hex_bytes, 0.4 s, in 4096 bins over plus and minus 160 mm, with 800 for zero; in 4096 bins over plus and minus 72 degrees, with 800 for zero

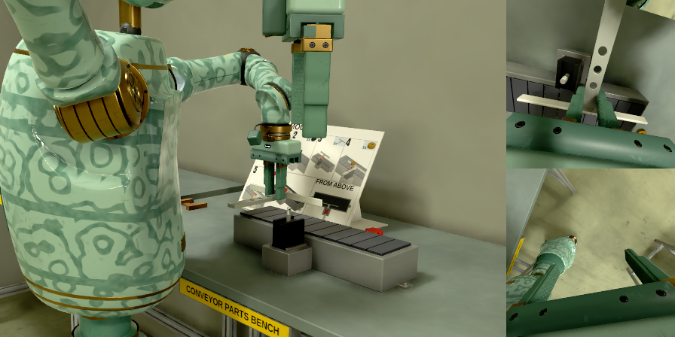R 53 52 568, 0 100 0, 2 0 -100, 110. L 52 284 1263, 1 100 1, -69 0 73, 21. Base. Camera 442, 0 18 98, 100 -2 0

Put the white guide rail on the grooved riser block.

80080080080080080000070F6D581A800800800FFF800800800
